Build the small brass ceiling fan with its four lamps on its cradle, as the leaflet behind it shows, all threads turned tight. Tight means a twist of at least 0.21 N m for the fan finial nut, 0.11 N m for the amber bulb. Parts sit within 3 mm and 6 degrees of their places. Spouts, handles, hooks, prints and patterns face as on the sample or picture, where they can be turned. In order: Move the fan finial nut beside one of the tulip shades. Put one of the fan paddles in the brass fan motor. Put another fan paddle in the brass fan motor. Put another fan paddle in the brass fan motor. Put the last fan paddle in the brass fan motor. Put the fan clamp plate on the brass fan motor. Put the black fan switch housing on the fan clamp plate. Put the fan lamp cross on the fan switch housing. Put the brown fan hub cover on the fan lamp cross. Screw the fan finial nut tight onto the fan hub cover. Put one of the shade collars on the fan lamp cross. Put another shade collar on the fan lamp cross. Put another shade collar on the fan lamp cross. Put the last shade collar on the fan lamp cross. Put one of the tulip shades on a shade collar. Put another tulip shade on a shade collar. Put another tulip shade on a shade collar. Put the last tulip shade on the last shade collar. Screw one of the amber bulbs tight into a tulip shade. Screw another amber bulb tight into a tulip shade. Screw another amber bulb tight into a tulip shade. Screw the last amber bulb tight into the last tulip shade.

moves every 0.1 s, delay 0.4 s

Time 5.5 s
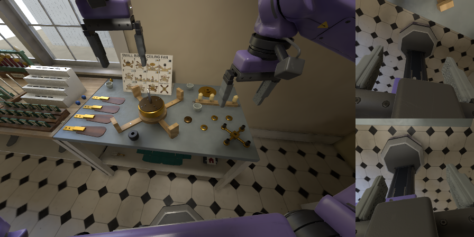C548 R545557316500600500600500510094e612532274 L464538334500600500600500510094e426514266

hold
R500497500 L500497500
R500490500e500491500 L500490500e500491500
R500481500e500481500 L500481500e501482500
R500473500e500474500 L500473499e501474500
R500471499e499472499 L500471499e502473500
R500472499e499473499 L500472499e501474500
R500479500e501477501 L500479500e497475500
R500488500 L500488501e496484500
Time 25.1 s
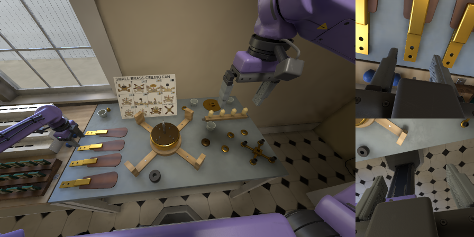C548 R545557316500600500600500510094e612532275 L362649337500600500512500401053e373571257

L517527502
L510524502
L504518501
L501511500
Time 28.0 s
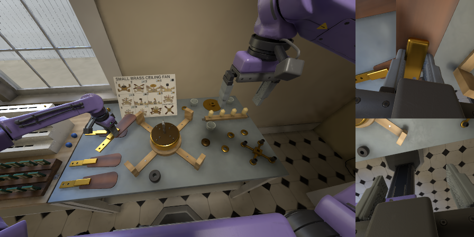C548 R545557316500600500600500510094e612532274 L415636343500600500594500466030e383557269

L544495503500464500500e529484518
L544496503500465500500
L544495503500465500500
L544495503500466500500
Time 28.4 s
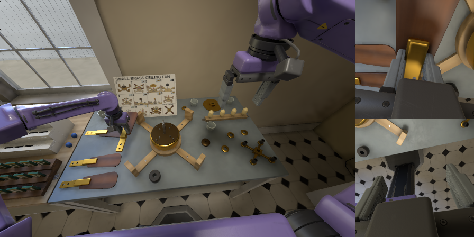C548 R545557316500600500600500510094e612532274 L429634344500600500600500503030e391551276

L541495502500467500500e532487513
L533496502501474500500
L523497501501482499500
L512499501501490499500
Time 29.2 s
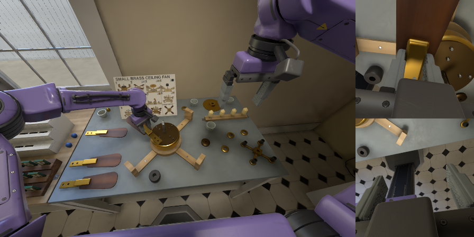C548 R545558316500600500600500510094e612532274 L458632346500600500565500576030e411541287

L499500501
L496500504
L490501510
L482503520
L475505529
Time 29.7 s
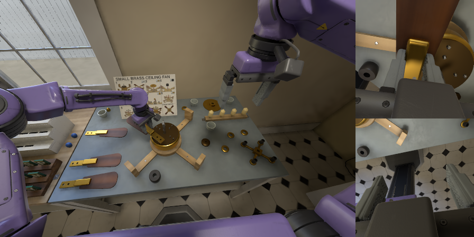C548 R545558316500600500600500510094e612532274 L460631347501600500562500578030e413541287

L476507535
L481508537e507523514
L495510536501500501500e516525517
L506511533
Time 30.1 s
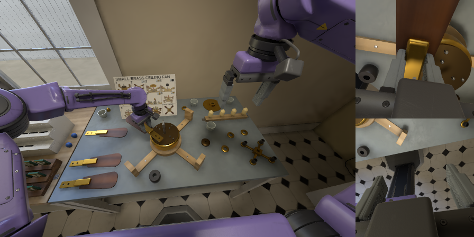C548 R545558316500600500600500510094e612532275 L457632350501600500562500578030e412542288

L513510527
L513508521
L510505514
L506503508
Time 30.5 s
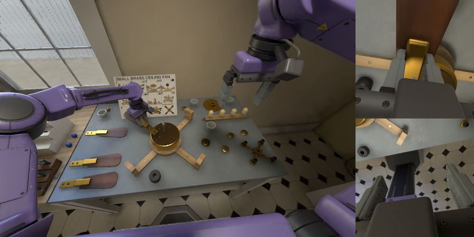C548 R545557316500600500600500510094e612532274 L450635362501600499562500578030e415550292

L503501503
hold
L501499500
hold
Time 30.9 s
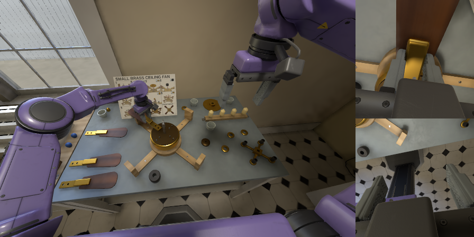C548 R545557316500600500600500510094e612532274 L453638370500600500562500578030e422556297

hold
L500501500
L500503500
L500505500
L500505500
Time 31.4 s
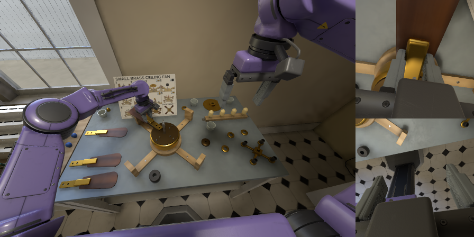C548 R545557316500600500600500510094e612532274 L455638372500600500562500578030e424557298

L500505500
L500504500
L500504499
L500505499
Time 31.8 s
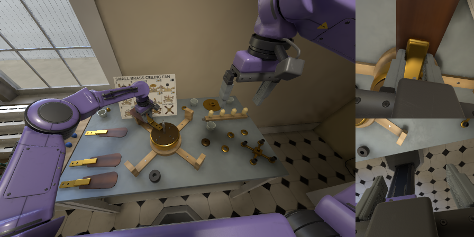C548 R545557316500600500600500510094e612532274 L455640372500600500562500578030e424558298

L500505500
L500505500
L500500500
hold
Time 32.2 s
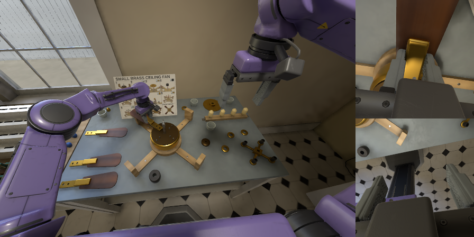C548 R545557316500600500600500510094e612532274 L455641372500600500562500578030e424558298

hold
hold
hold
hold
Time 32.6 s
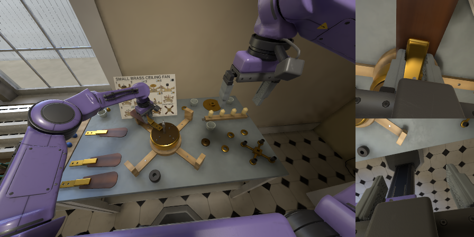C548 R545557316500600500600500510094e612532275 L455641372500600500562500578030e424558299

L500493500
L500485500
L499470500
L499458499
L500448500
L501446500e500480493
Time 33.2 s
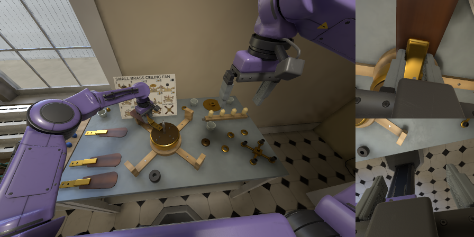C548 R545557316500600500600500510094e612532274 L455640372500600500562500578030e424558298

L503447500
L508451499
L522463497
L537478495
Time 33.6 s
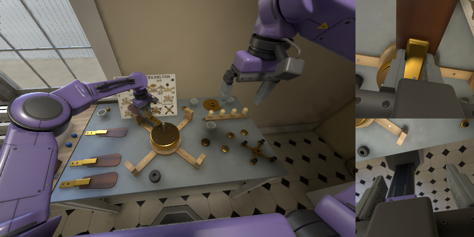C548 R545557316500600500600500510094e612532274 L455626372500600501562499578030e424551296

L547502493
L547524494e523511508
L538545495
L527556497
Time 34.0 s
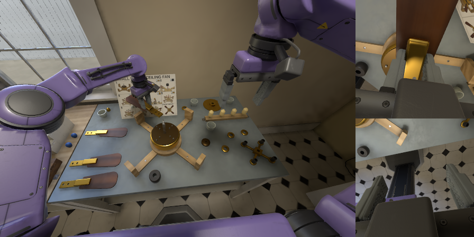C548 R545557316500600500600500510094e612532274 L459610371500600500562499578030e426545294

L516551498
L510538498
L505520499
hold
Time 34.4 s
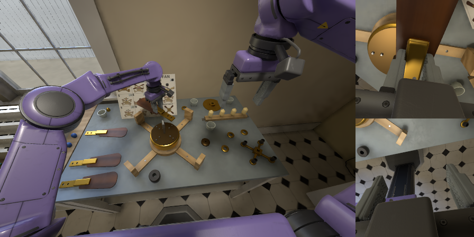C548 R545557316500600500600500510094e611532274 L474619369500600500562500578030e434547296

L500501499500500500500
hold
L499499500
L499499501
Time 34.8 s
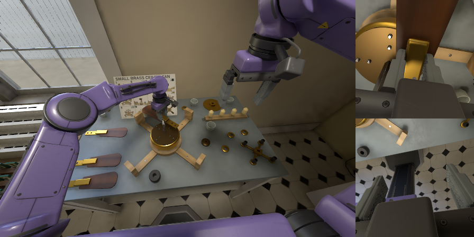C548 R545557316500600500600500510094e612532274 L478631369500600500562500578030e437553299

L495500503
L489501507
L479502513
L470503519
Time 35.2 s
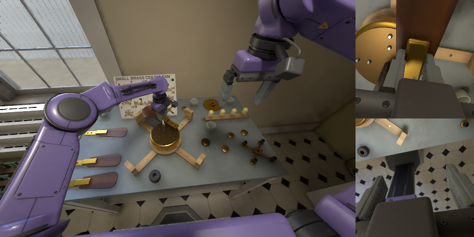C548 R545557316500600500600500510094e612532274 L478631369500600500562500578030e438553299

L464505520
L462506518
L465508508e482509501
L469510498
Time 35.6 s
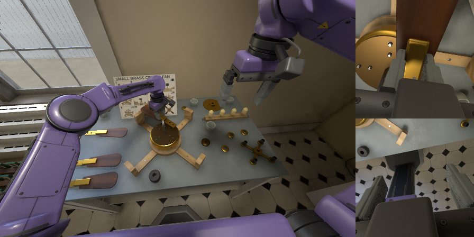C548 R545557316500600500600500510094e612532274 L475632371500600500563500578030e437555299

L476511490
L481510487
L488509490
L494509493
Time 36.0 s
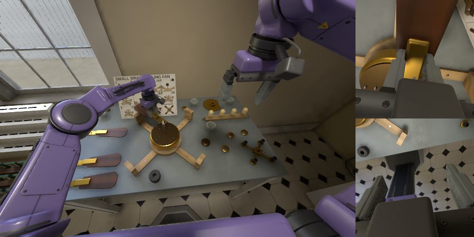C548 R545557316500600500600500510094e612532274 L461635377500600500562500578030e433560300

L498510497
L500510498
L500508499
L500505500
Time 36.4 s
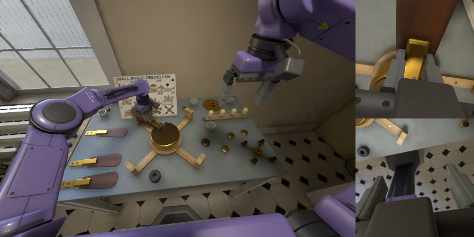C548 R545557316500600500600500510094e612532274 L455638373500600500562500578030e426558299

hold
hold
hold
L500501500499500499521
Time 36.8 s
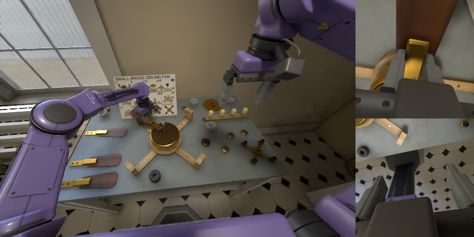C548 R545557316500600500600500510094e612532274 L454642372500600500562500578030e425559299

hold
hold
L500500500500500500500
hold
hold
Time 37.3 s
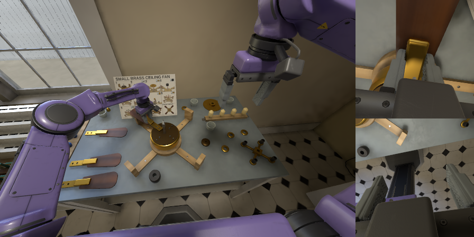C548 R545557316500600500600500510094e612532274 L454642373500600500562500578037e425559299

L500498499
L500493499
L498486498500499500500
L491480491500497500500
L482478481500495500500
L468484467500491500500e459471477
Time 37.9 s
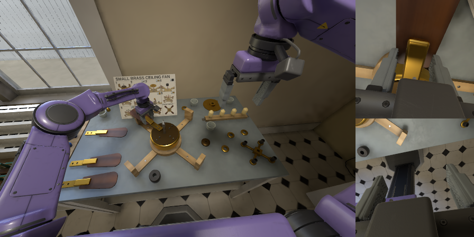C548 R545557316500600500600500510094e612532274 L454642372500600500562500578051e425559299

L457494456500488500500
L449505448499486500500
L447512446499486500500
L447515445499486500500e453487460
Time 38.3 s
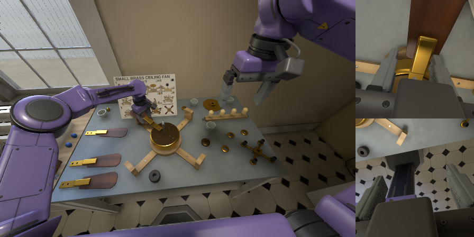C548 R545557316500600500600500510094e612532274 L450636368500600500559500580051e421554296

L448517445499485500500e454492458
L447517445499485500500e456496455
L446517445499485500500e460498453
L446517445499485500500e463502450
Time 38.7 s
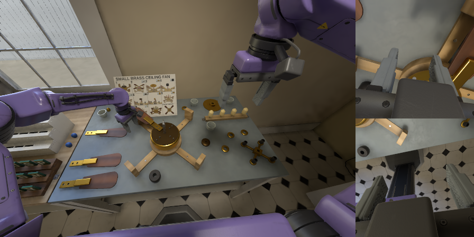C548 R545557316500600500600500510094e612532275 L434637351500600500546500589051e405544285

L447517445499485500500e465506447
L447517445499485501500e468509444
L447517444499485501500
L448518444499486501500e482504447
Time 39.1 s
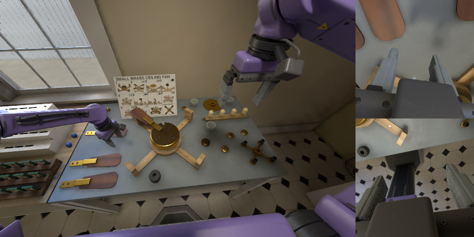C548 R545557316500600500600500510094e612532275 L415643332501600500529499596051e389542269

L449518445499486500500e497486461
L449517446499486500500e512470479
L450515449499486501500e519464494
L459512459499489502500e518472501
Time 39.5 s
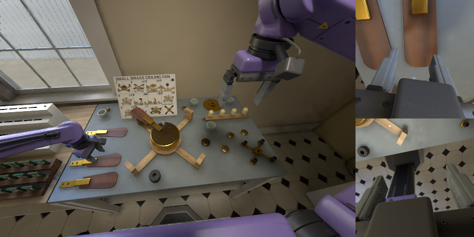C548 R545557316500600500600500510094e612532274 L397649312501600500511499599051e378545249

L470508471499492501500e512482504
L483504484
hold
hold
